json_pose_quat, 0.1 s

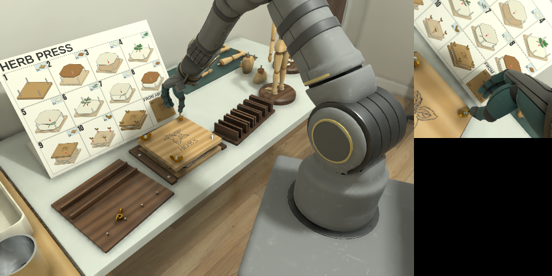R 497 -277 77, 0 0 -100, 94 -34 0, 28, tips 12 20 104, 17 61 105, 3 61 105. Base. Camera 112 434 586, 30 -73 -61, -93 -36 -2
{"arm": {"position": [0.497, -0.277, 0.077], "rotation": [0.002, -0.817, -0.577, 0.001], "gripper": 0.028, "thumb": [0.012, 0.020, 0.104], "index": [0.017, 0.061, 0.105], "middle": [0.003, 0.061, 0.105]}, "base": [0.000, 0.000, 0.000]}

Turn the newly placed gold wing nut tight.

{"arm": {"position": [0.492, -0.278, 0.075], "gripper": 0.030, "thumb": [0.012, 0.019, 0.104]}}
